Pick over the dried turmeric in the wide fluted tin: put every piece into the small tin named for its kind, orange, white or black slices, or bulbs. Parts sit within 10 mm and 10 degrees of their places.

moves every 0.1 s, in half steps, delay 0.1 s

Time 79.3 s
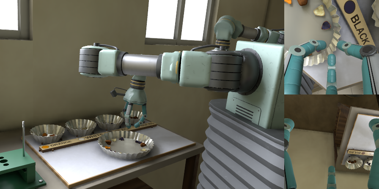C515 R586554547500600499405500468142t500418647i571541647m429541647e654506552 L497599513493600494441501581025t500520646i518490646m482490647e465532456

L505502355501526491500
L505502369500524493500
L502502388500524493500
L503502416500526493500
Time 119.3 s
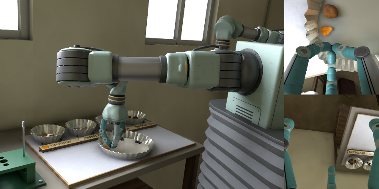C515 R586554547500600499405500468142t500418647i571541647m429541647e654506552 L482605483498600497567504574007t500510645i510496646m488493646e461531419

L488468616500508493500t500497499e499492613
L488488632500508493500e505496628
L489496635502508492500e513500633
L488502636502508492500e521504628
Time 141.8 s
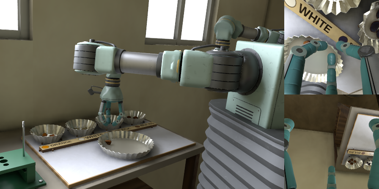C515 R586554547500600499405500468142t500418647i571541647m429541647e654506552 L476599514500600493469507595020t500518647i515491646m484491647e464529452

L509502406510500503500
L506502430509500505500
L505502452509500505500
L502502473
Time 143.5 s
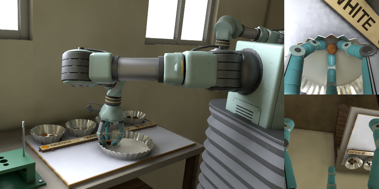C515 R586554547500600499405500468142t500418647i571541647m429541647e654506552 L477611497496600501469498595025t500521647i518490646m483490647e461533431

hold
Lt500496500i497502500m503502500
Lt500495500i496502500m504502500
Lt500495500i496502500m504502500
Lt500499500i499501500m500501500
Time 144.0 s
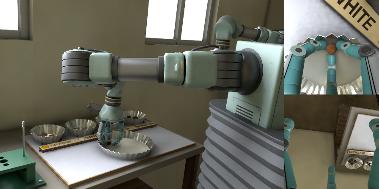C515 R586554547500600499405500468142t500418647i571541647m429541647e654506552 L477611497496600501469498595021t500518647i516491647m484491646e461533431

Lt500496498i495503497m504503498
Lt500494496i492505495m507504496
L499502497t500494497
L499490497i493504497
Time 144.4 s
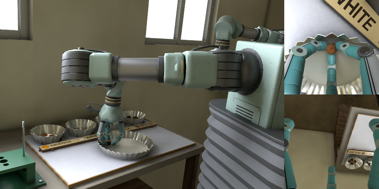C515 R586554547500600499405500468142t500418647i571541647m429541647e654506552 L477612497496600501469498595018t500517646i515491646m485492646e461533431

L500476500
L503452511498500499500i494504497
L509438528495500497500e501474542
L519440562493500496500
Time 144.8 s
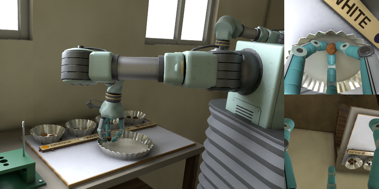C515 R586554547500600499405500468142t500418647i571541647m429541647e654506552 L478607498496600501469498595018t500517646i515491646m486492646e461532430

L527456592491500495500
L536478613491500495500
L539490624493500496500
L541498625493498496500
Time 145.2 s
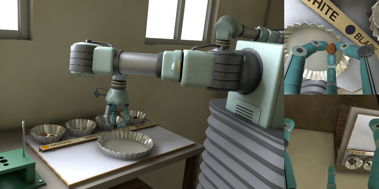C515 R586554547500600499405500468142t500418647i571541647m429541647e654506552 L482599513499600496469504595018t500517646i515491646m486492646e463529446

L541500625493500496500
L541502625493500496500
L541502625495500497500
L540502627495500497500
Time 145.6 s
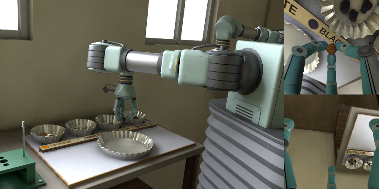C515 R586554547500600499405500468142t500418647i571541647m429541647e654506552 L489599535502600491469509595018t500517646i515491646m486492646e471529469

L539502624495500497500
L537510612495500497500
L532520600495500497500
L526532580495500497500
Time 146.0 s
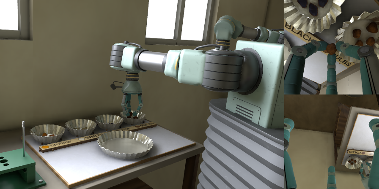C515 R586554547500600499405500468142t500418647i571541647m429541647e654506552 L496600556504599487469514594018t500517646i515491646m486492646e486530491

L518546557495500497500
L510554534497498498500
L504550514
L501538503
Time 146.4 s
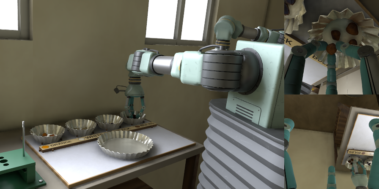C515 R586554547500600499405500468142t500418647i571541647m429541647e654506552 L499607566506598483469518593018t500517646i515491646m486492646e505535506

L499522495500500500500
hold
hold
L501502494502500501500
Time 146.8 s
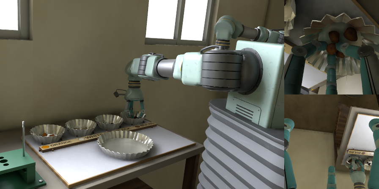C515 R586554547500600499405500468142t500418647i571541647m429541647e654506552 L499611567506598483469518593018t500517646i515491646m486491646e511539509

Lm505504498
hold
hold
L501500491
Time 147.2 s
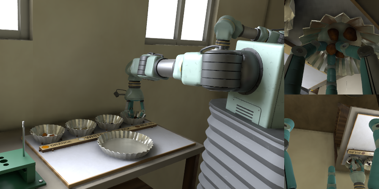C515 R586554547500600499405500468142t500418647i571541647m429541647e654506552 L499611567506598484469517593018t500517646i515491646m485491646e511539508

Lt500497499i497503498m503502498
L500500493t500499500i500501500m501500500
L500498496t500501500i501499500m499499500
L500492496t500503500i502499500m498499500
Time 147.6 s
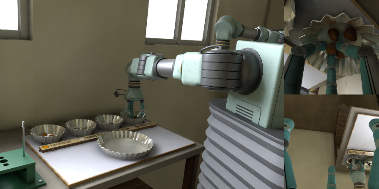C515 R586554547500600499405500468142t500418647i571541647m429541647e654506552 L499611567506598484469517593020t500518647i516490646m485490646e511539508

L501484494i502499500
L501472491
L501464491503500499500t500501500m499500500
L501456491508500502500t500501500i501500500m498500500
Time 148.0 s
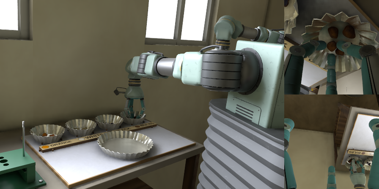C515 R586554547500600499405500468142t500418647i571541647m429541647e654506552 L499608567506599484469517593024t500520646i517489646m483490646e510538508

L501448491516500505500
L501448491521500508500t500501500i501500500
L501456491526500508500m499499500
L502472492521500508500
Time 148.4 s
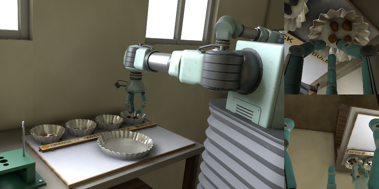C515 R586554547500600499405500468142t500418647i571541647m429541647e654506552 L499599567503600492468508595026t500521646i518489646m482490646e499531502

hold
hold
L499500497
hold
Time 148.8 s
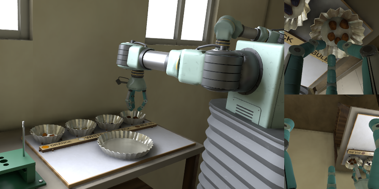C515 R586554547500600499405500468142t500418647i571541647m429541647e654506552 L499597567500600500468500595027t500521646i518489646m481489646e492529496

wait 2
L500500496t500502500i501499500m499499500
L503494488t500510500i509495500m492495500
L507482476t500518500i516491500m485491500
L513464457t500524500i522488500m479488500
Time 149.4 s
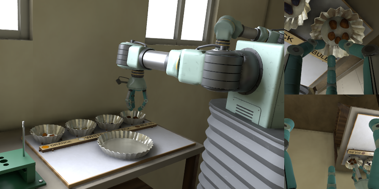C515 R586554547500600499405500468142t500418647i571541647m429541647e654506552 L499596566500600500468500595036t500527646i522487646m478487646e491529496

L522446439
L529428422i510494500
L532420412
L530422416
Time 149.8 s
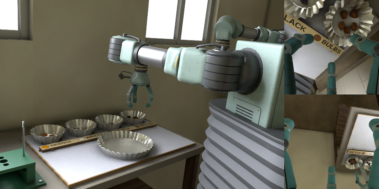C515 R586554547500600499405500468142t500418647i571541647m429541647e654506552 L503587556499600500469500595078t500548646i541477647m460477646e484524489

L525434424
L519452444
L511468460
L506484478
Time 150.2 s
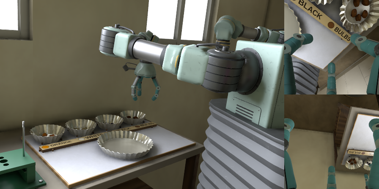C515 R586554547500600499405500468142t500418647i571541647m429541647e654506552 L507576545499600500468499595079t500548646i541476647m459476646e478517480

L502494489
hold
hold
hold
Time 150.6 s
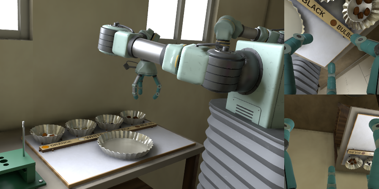C515 R586554547500600499405500468142t500418647i571541647m429541647e654506552 L508574543500600500468500595079t500548646i541476647m459476646e477515479

hold
hold
hold
hold
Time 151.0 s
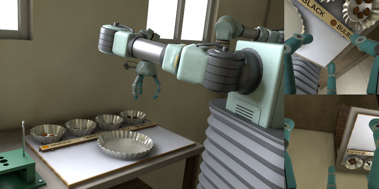C515 R586554547500600499405500468142t500418647i571541647m429541647e654506552 L508574543500600500468500595079t500548646i541476647m459476646e477515479

hold
hold
hold
hold
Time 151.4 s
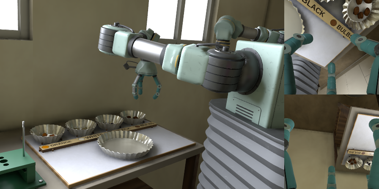C515 R586554547500600499405500468142t500418647i571541647m429541647e654506552 L508574543500600500468500595079t500548646i541476647m459476646e477515479

done
